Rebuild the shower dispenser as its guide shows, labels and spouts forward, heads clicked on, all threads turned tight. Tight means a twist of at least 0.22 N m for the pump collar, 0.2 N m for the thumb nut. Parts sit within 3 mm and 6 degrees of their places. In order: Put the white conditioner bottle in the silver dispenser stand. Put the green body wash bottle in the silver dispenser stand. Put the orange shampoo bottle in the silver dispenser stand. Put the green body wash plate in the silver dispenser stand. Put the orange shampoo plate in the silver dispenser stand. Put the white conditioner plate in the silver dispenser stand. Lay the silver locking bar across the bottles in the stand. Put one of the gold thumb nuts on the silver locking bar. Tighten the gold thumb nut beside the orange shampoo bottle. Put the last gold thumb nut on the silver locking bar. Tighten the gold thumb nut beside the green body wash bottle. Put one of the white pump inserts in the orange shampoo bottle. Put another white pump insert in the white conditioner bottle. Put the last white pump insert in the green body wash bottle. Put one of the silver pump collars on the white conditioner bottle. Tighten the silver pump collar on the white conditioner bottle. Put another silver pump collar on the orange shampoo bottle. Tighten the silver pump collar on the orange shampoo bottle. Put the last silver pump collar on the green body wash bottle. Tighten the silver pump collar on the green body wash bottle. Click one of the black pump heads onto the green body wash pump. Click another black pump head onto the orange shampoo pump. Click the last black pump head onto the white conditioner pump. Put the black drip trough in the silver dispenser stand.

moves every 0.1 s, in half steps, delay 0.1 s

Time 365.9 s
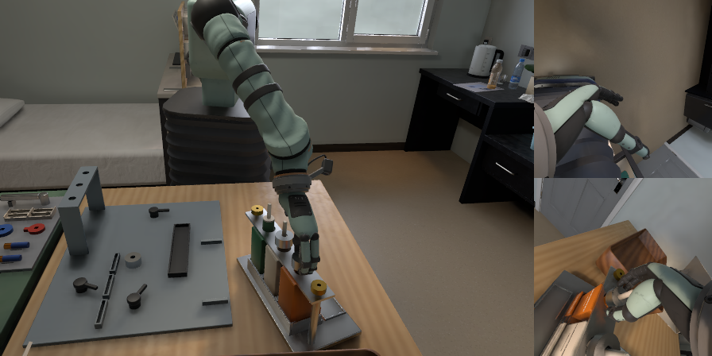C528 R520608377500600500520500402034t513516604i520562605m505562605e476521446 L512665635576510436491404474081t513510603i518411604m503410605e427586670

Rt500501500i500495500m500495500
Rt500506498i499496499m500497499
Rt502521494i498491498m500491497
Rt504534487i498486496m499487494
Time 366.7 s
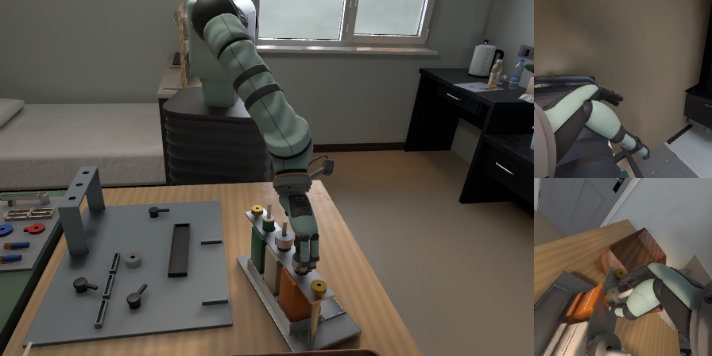C528 R520609377501600500512500401025t512521604i520559605m504559605e478522446 L512665635576510436491404474081t513510603i518411604m503410605e427586670

R501498502499556503500
R501496502500544500500
R501496502500520500500
hold
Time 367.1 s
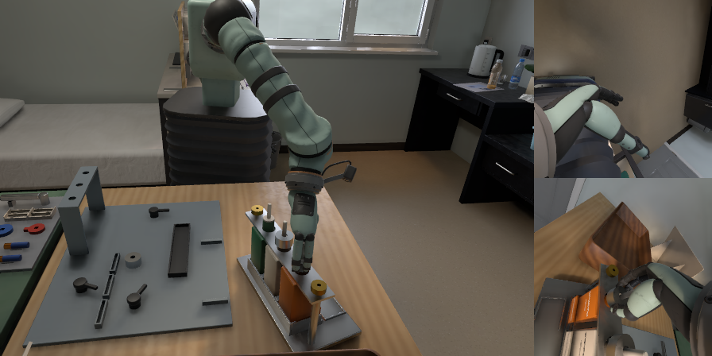C528 R521608377500600500479500402025t508521604i520558605m504559605e483523446 L513665635576510436491404474081t513510603i518411604m503410605e427586670

R499496503t510533486i498484495
hold
R499496503500514500500t510532487m500484493
R501496502500540500500
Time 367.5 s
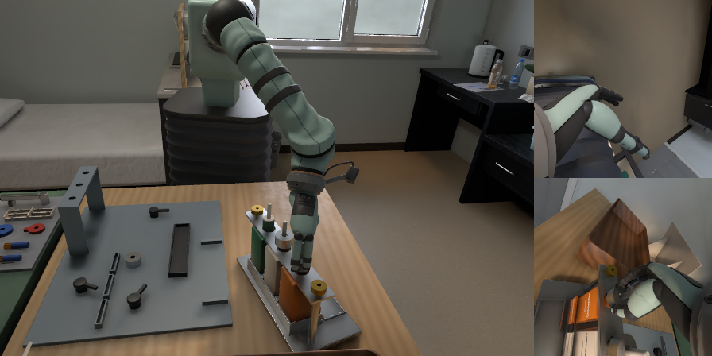C528 R520608377500600500477500403025t509521604i521558605m505559605e484524446 L512665635576510436491404474081t513510603i518411604m503410605e427586670

R501496502500542500500t510531488i497485496m500484494
R502496503501522502500
Rt511530488i497487496
R498496504500502500500t511529489
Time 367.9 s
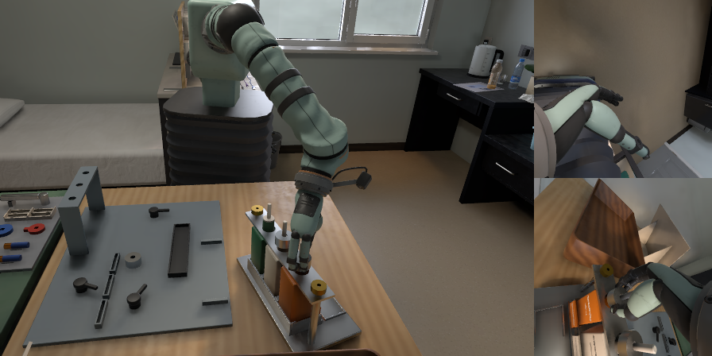C528 R521608377500600501457501410025t509521604i521557605m506560605e488526446 L513665635576510436491404474081t513510603i518411604m503410605e427586670

Rt511528489i497488496m498484494
Rt511528490
Rt505515496i498494498m499492497
Rt499500500i501500500m501500500
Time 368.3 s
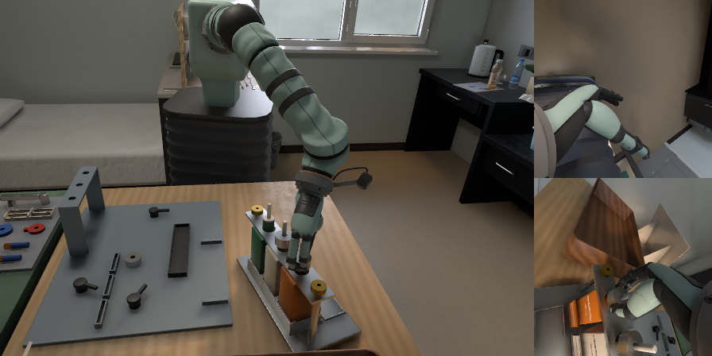C528 R521608377500600501457500410026t511520604i520557605m505560605e488526446 L513665635576510436491404474081t513510603i518411604m503410605e427586670

Rt499499500i501501500m501501500
Rt499499500i500501500m501501500
Rt500499500i500502500m500502500
Rt500498500i500503500m500502500
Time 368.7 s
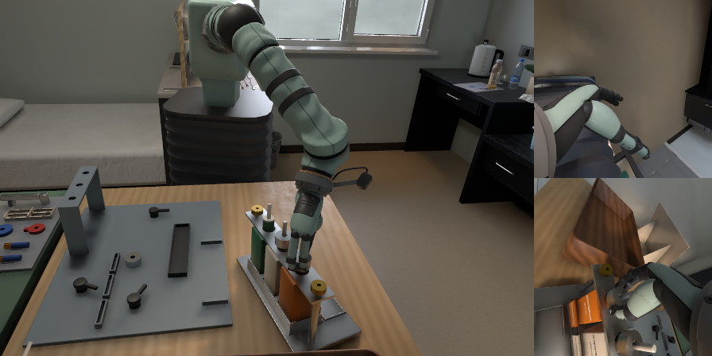C528 R520608377500600501457501410030t510518604i521559605m507562605e488526446 L513665635576510436491404474081t513510603i518411604m503410605e427586670

Rt501493500i499506500m499506500
Rt502495500i499506500m499504500
Rt502497500i499503500m499501500
Rt502500500
